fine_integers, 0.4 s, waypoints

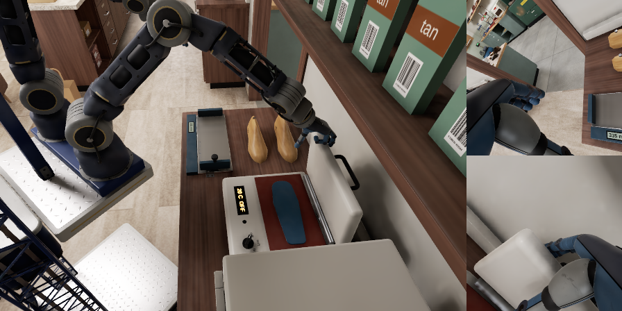R 618 -625 1171, 3 -3 -100, 70 -71 4, 81, tips 13 -11 103, 20 91 104, 5 90 105, -8 34 56. L 602 -59 1311, 0 0 -100, -100 0 0, 81, tips 13 10 103, 18 -89 104, 3 -89 105, -11 -90 102. Camera -30 -821 1747, 56 43 -71, 62 -78 1
61754,-62545,117052,28718,11819,251,8060,1294,-1052,10315,1989,9072,10364,548,8976,10546,-845,3364,5555,60233,-5949,131060,22205,-22215,-40,8060,1259,1027,10332,1775,-8898,10428,338,-8947,10526,-1057,-9014,10208

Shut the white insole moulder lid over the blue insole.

55809,-56535,115852,28676,11863,189,8060,1297,-1038,10320,2071,8713,10452,537,8984,10545,-850,3400,5500,60195,-5941,131071,22208,-22214,-29,8060,1259,1027,10332,1776,-8898,10428,338,-8947,10526,-1057,-9013,10209
